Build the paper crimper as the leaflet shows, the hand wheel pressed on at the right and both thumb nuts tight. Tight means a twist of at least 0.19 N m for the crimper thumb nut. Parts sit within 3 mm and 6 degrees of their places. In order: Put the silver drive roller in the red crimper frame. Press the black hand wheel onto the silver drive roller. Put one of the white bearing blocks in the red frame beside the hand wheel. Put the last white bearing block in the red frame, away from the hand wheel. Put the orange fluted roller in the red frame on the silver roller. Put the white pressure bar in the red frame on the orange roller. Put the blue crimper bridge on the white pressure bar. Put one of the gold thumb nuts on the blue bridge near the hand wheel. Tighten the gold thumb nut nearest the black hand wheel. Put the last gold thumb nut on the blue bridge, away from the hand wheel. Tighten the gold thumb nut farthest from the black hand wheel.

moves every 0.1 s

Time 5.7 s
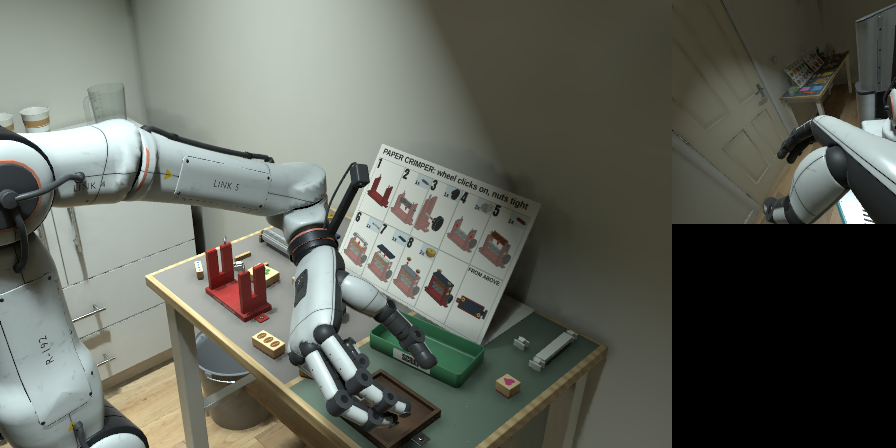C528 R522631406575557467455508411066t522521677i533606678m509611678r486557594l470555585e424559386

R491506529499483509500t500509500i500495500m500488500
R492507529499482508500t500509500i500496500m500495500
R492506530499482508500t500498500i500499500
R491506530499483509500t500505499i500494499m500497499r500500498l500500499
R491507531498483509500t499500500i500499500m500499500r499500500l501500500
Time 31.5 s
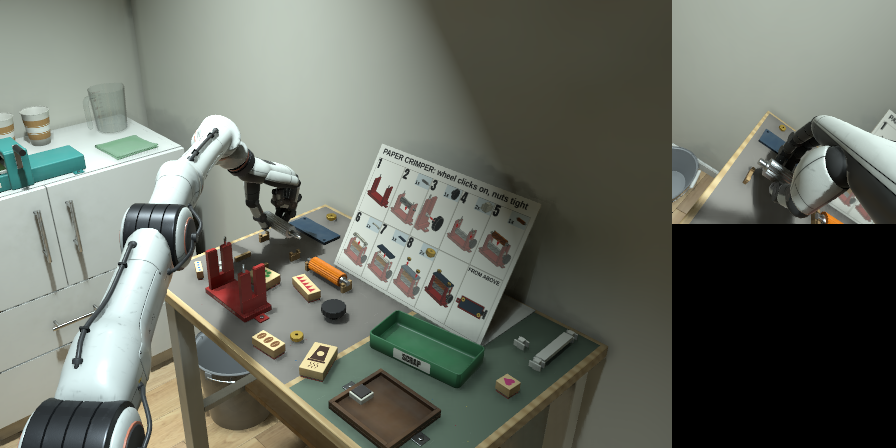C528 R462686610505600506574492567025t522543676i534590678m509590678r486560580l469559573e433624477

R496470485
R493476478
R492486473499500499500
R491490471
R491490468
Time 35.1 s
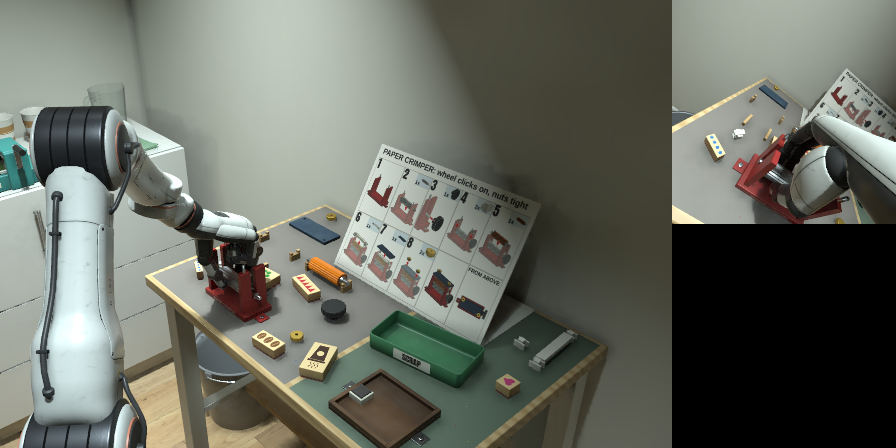C528 R444691555507600504574492567025t522543676i534590677m509590678r486560580l469559573e425573440

hold
Rt503526491i498488496m499487495
Rt501509498i499496499m500496499
Rt500499500i500501500m500501500
Rt500499500i500501500m500501500
Rt500499500i500502500m500502500
Rt500498500i500502500m500502500
Rt500495500i500506500m500506500r500499502l500499502
Rt500494500i500506500r500498506l500498505
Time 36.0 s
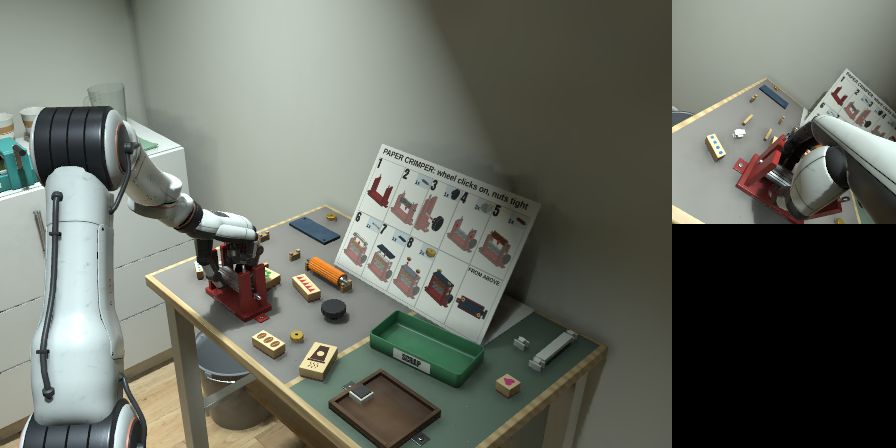C528 R444691556507600503574492567034t521539676i534594678m509594678r486560580l469559573e425573440

Rt500496500i500504500r500499505l500498504
Rr500498509l501498507
R501497499l501499506
R501489498r500499507l501499506
R500478498r500500503
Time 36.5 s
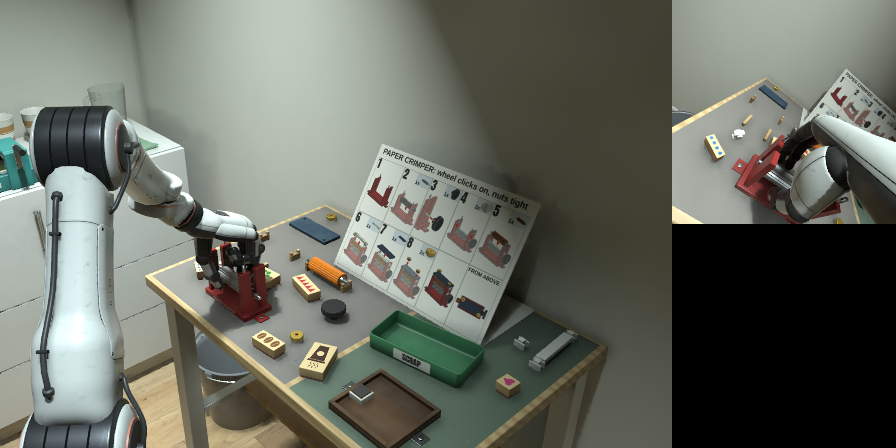C528 R445690555508600503574492567042t521535676i534598678m509598678r486557591l469556582e425573439

R500468498r500500502
R500463499
R500460499
R500462498
R501469498
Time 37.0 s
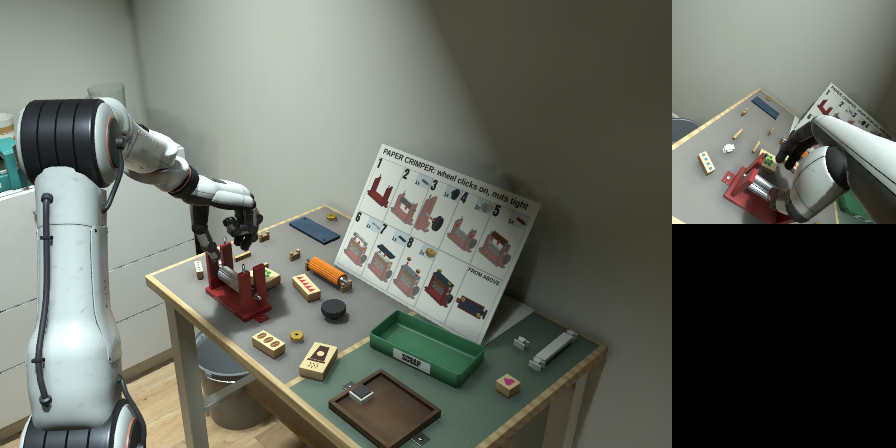C528 R445671555508600504574492567042t521535676i534598678m509598678r486557594l470555584e426568431

R501477499
R501488499
R500495499
hold
hold
Rt500499501i499503501m500499499
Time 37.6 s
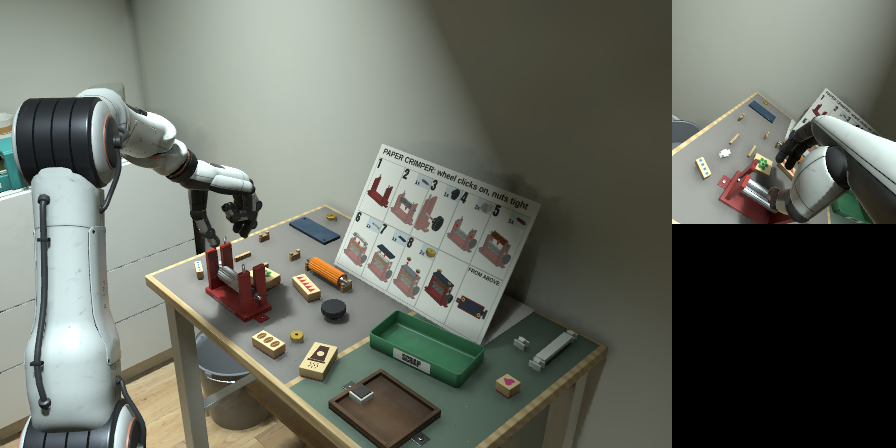C528 R445665555508600503574492567042t521535676i534598678m509598678r486557594l470555584e426567429

Rt500488502i498515503m499488492
Rt500471503i496528503m498473469
Rt500458499i493536499m499467444
Rt501467498i491530497m501480443
Rt500478496i492521496m501493468
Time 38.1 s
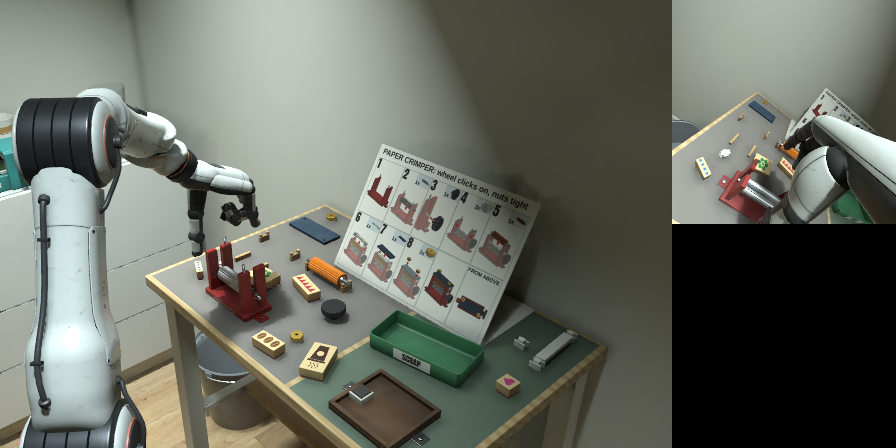C528 R445665555508600503574492567085t521494678i526638679m508562621r486557594l470555584e426567429

Ri495510497m501498488
Rm501500494
hold
hold
R500488498t500510502i500495502
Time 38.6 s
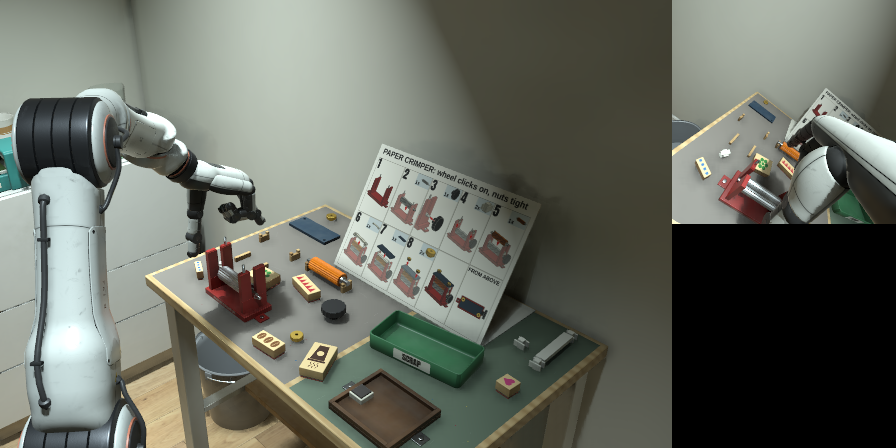C528 R445665555508600503574492567100t521484675i521649676m509562606r486557594l470555584e426567430

R503479498499500500500t500515502i500489502
R514485496496500497500t500515501
R527502494492501494500t500510499i500490500
R537515492489502493500t500509500i500489500
R542520491487502492500t500511500i500489500
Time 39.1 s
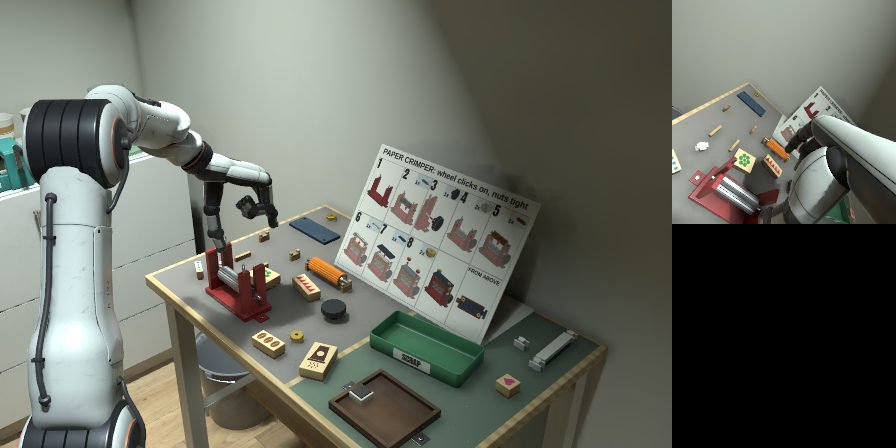C528 R455662553514599493574494567071t521504677i521632678m509562606r486557594l470555584e428569432

R544522491486502491500t500513500i500489500
R543522491487502491500i500489500
R543523490487502490500t500509500i500489500
R543523490487502490500t500502500i500497500m500500499
R543523490487501490500t501514499i501487499m500500496r500501497l501500498
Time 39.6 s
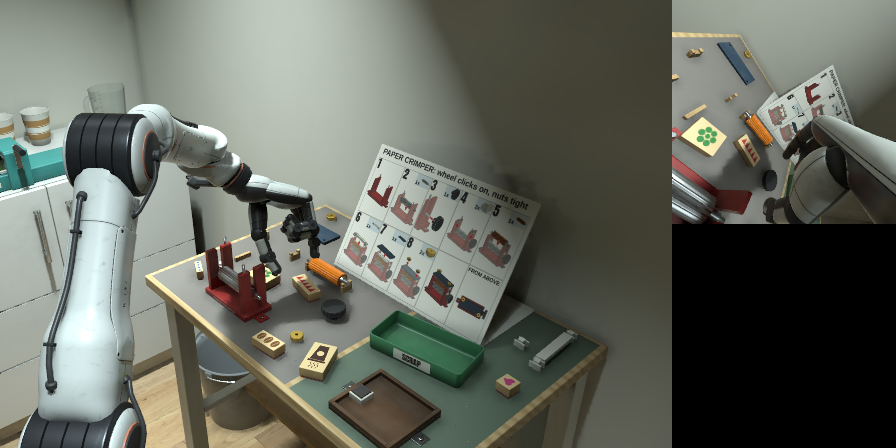C528 R479674547529590468576499565048t521519677i521615678m509562606r486557594l470555584e432577446

R542523490488501491500t500501500i500497500m500499500r499500500l500500501
R535524491490501492500t500508499i500489499m500500499r500500499l501500500
R526524491493501494500t499495500i499503500m500500502r500500502l500500501
R514522492i500503500
R506517494r500500501
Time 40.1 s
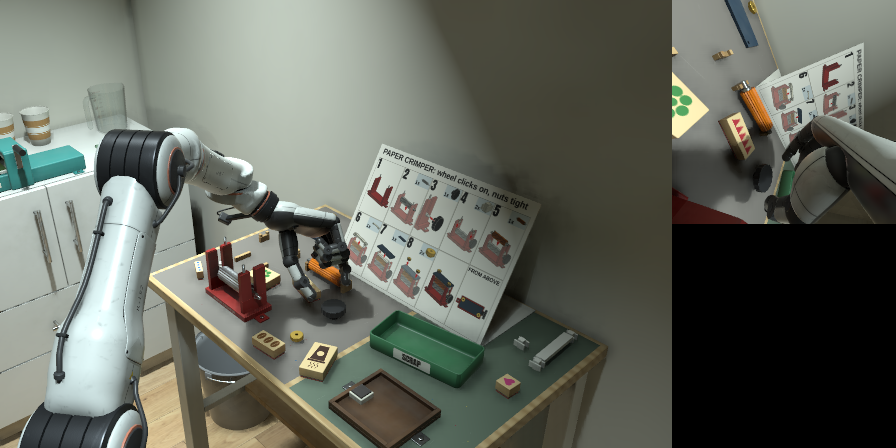C528 R496688541537580453578500563043t521522676i521611678m509562605r486557594l470555584e437586455

R503510496
R502506497
hold
hold
R500499499
hold
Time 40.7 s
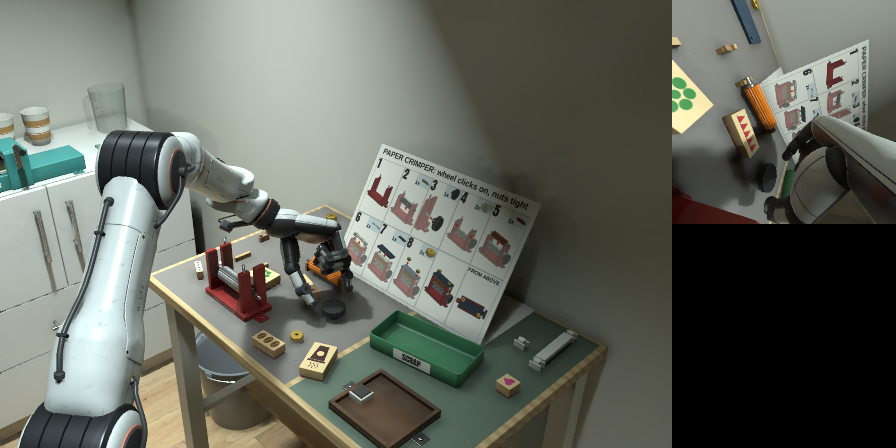C528 R497690541538580454577500563045t521521676i522612678m509562605r486557594l470555584e437587455

R500500499500501500500
R501502499500503500500
R502504499500506500500
R503506498500507500500
R504508498500507500500
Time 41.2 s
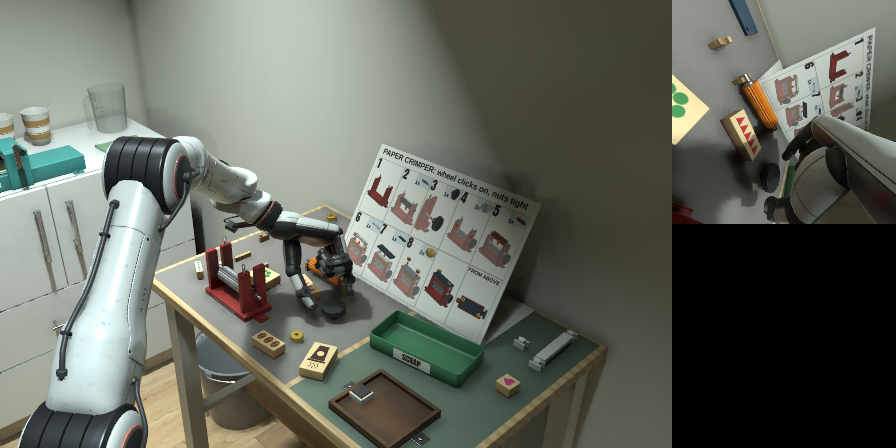C528 R498693541534580451583500556045t521521676i522612678m509562605r486557594l470555584e438590458

R504510497500505499500
R503512496
R502510496500501500500
R501505497
R500502498
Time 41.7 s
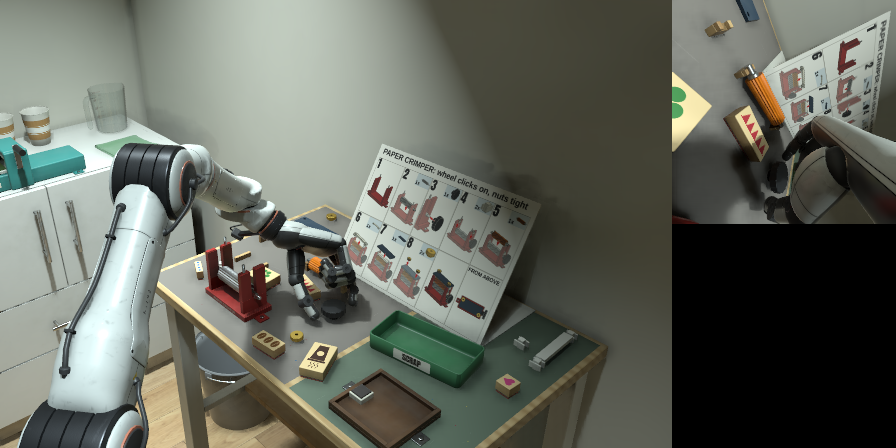C528 R499698539532580449585500553045t521521676i522612678m509562605r486557594l470555584e439594461

R500500498
hold
Rt500505500i500497500
Rt500507500i500495500
hold
Rt500505500i500495500
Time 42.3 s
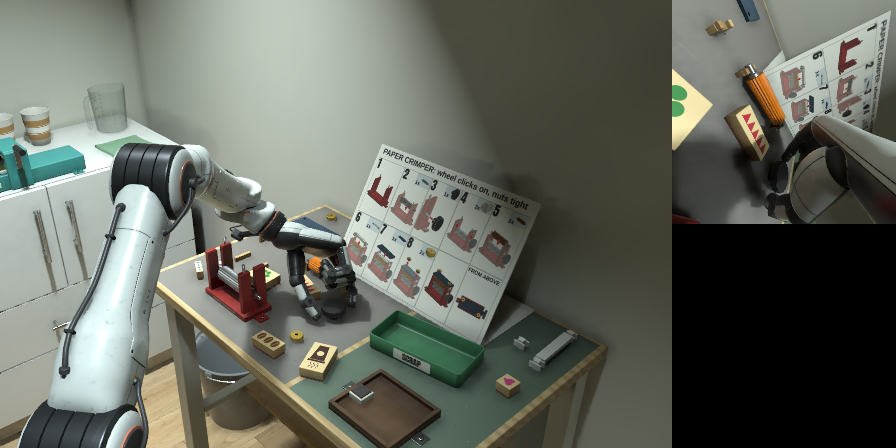C528 R499698539532580449585500553037t521527676i522608678m509562605r486557594l470555584e439593461

Rt500504500i500495500
hold
Rt500504500i500496500
Rt500504500i499496500
Ri499496500
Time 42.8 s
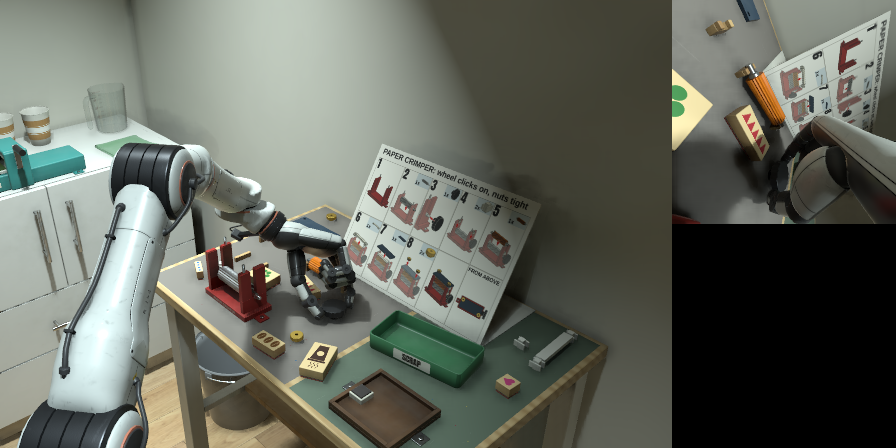C528 R499698539532580449585500553029t521532677i521602678m509562605r486557594l470555584e439593461

Rt501505499i501495499
Rt502518496i503482496m500500496r500500496l501501497
Rt503531492i504469491m500499495l501501496
Rt503535490i504466489r500500496
Rt503535490i505465489m500500495r500500496l501501496
